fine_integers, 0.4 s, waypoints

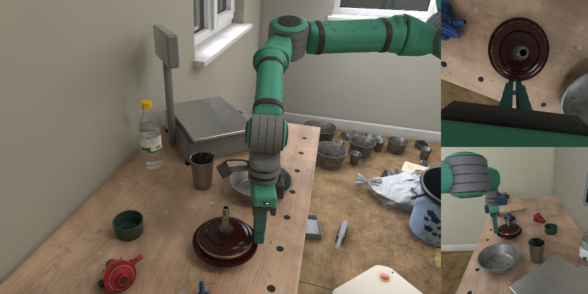R 21 629 49, 0 -1 -100, 86 -52 1, 8. Camera -455 1011 637, 75 -43 -50, -50 -87 1
2134,62929,4874,27297,15389,-30,820

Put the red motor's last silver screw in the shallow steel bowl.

2126,62942,5834,27304,15403,-36,621
